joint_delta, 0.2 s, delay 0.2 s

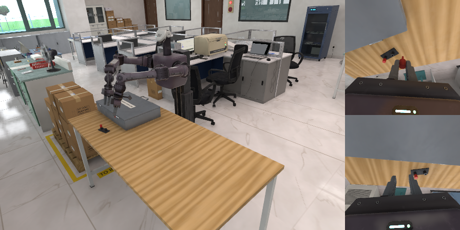R joints 102 35 -101 88 -72 -4 132, 612 -151 966, 33 6 -94, -19 98 -1, 32. L joints 102 21 -104 71 -66 4 118, 651 72 964, 31 -15 -94, 42 91 -1, 16. Torso joints 701. Base. Camera 1251 1528 1674, -56 -70 -44, -77 64 -5

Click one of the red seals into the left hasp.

R474375495350528520438500 L517583506615489483525484 T501 B500500500
